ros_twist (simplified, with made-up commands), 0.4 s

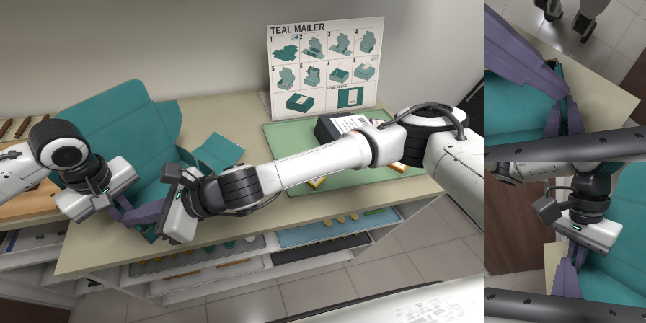R 380 167 936, 21 84 -50, 96 -28 -6, 0. L 421 204 859, 0 0 -100, -63 78 0, 9. Base. Head -12 50. Camera 145 -16 1345, 63 -13 -77, -21 -98 0

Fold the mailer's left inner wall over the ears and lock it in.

right_twist: {linear: {x: 0.002, y: 0.002, z: -0.006}, angular: {x: 0.00, y: 0.00, z: 0.00}}
right_gripper: {position: 0.000}
left_twist: {linear: {x: 0.000, y: 0.000, z: -0.002}, angular: {x: 0.00, y: 0.00, z: 0.00}}
left_gripper: {position: 0.009}
cmd_vel: {linear: {x: 0.000, y: 0.000}, angular: {z: 0.000}}
head: {pan: 0.00, tilt: 0.00}
